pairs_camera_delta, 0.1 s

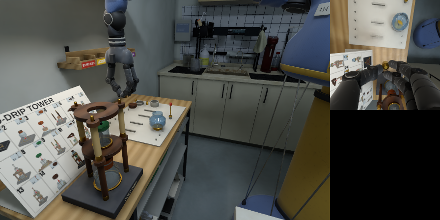R -171 -74 719, 1 91 41, 95 12 -30, 6, tips 0 -16 176, 15 18 178, -15 7 176. Base. Camera 492, 1 -91 -40

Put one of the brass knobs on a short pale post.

position x=-1 y=+0 z=-56 grip=-6 thumb thumb_x=+0 thumb_y=+4 thumb_z=-2 index index_x=+0 index_y=-5 index_z=-2 middle middle_x=+0 middle_y=+0 middle_z=+0 | base forward=+0 left=+0 turn_left=+0.0
